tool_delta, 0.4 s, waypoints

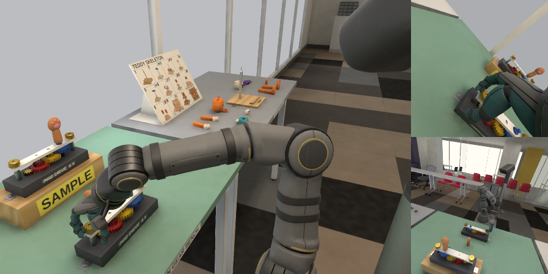R -235 456 461, 0 100 1, -91 -1 42, 47, tips 12 11 104, 20 68 105, 8 74 106. Base. Camera 548, 0 44 90, 100 0 0

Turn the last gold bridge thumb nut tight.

R492510500500500500499t500500500i500500500m497497500 B500500500
